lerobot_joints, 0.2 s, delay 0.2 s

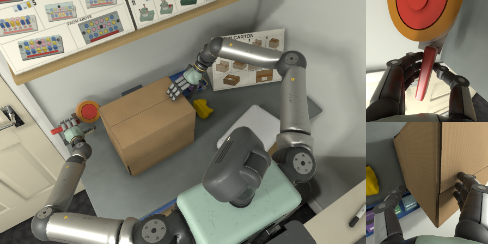R joints 114 37 -120 81 -48 45 54, 626 -141 240, -3 56 -83, -6 83 56, 105, tips 0 -56 146, 23 68 146, 0 67 145, -23 67 146. L joints 74 54 -102 84 5 -33 96, 797 367 128, 93 6 -36, -36 -4 -93, 18, tips 0 20 144, 23 -14 146, 0 -15 146, -23 -17 147. Torso joints 741. Camera -100 259 1258, 49 -27 -83, -48 -88 1
{"right_j1.pos": 114.0, "right_j2.pos": 37.0, "right_j3.pos": -120.2, "right_j4.pos": 81.2, "right_j5.pos": -48.4, "right_j6.pos": 45.1, "right_j7.pos": 54.3, "right_grip.pos": 84, "right_thumb_x.pos": 0.0, "right_thumb_y.pos": -56.2, "right_thumb_z.pos": 145.8, "right_index_x.pos": 23.0, "right_index_y.pos": 67.8, "right_index_z.pos": 145.5, "right_middle_x.pos": 0.0, "right_middle_y.pos": 66.9, "right_middle_z.pos": 145.4, "right_ring_x.pos": -23.0, "right_ring_y.pos": 66.8, "right_ring_z.pos": 145.5, "left_j1.pos": 73.8, "left_j2.pos": 54.4, "left_j3.pos": -101.7, "left_j4.pos": 84.4, "left_j5.pos": 5.2, "left_j6.pos": -33.2, "left_j7.pos": 96.2, "left_grip.pos": 14, "left_thumb_x.pos": 0.0, "left_thumb_y.pos": 20.1, "left_thumb_z.pos": 144.4, "left_index_x.pos": 23.0, "left_index_y.pos": -13.7, "left_index_z.pos": 146.4, "left_middle_x.pos": 0.0, "left_middle_y.pos": -15.4, "left_middle_z.pos": 146.4, "left_ring_x.pos": -23.0, "left_ring_y.pos": -17.0, "left_ring_z.pos": 146.6, "t1.pos": 740.7}

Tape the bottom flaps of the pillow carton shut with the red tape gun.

{"right_j1.pos": 114.1, "right_j2.pos": 35.9, "right_j3.pos": -120.7, "right_j4.pos": 81.0, "right_j5.pos": -49.0, "right_j6.pos": 44.4, "right_j7.pos": 54.6, "right_grip.pos": 72, "right_thumb_x.pos": 0.0, "right_thumb_y.pos": -56.0, "right_thumb_z.pos": 145.9, "right_index_x.pos": 23.0, "right_index_y.pos": 62.2, "right_index_z.pos": 147.1, "right_middle_x.pos": 0.0, "right_middle_y.pos": 61.3, "right_middle_z.pos": 147.2, "right_ring_x.pos": -23.0, "right_ring_y.pos": 60.5, "right_ring_z.pos": 147.0, "left_j1.pos": 81.2, "left_j2.pos": 60.8, "left_j3.pos": -95.6, "left_j4.pos": 94.7, "left_j5.pos": -3.5, "left_j6.pos": -30.7, "left_j7.pos": 104.7, "left_grip.pos": 2, "left_thumb_x.pos": 0.0, "left_thumb_y.pos": -3.6, "left_thumb_z.pos": 133.2, "left_index_x.pos": 23.0, "left_index_y.pos": -2.4, "left_index_z.pos": 141.6, "left_middle_x.pos": 0.0, "left_middle_y.pos": -3.3, "left_middle_z.pos": 141.7, "left_ring_x.pos": -23.0, "left_ring_y.pos": -3.3, "left_ring_z.pos": 141.5, "t1.pos": 739.5}
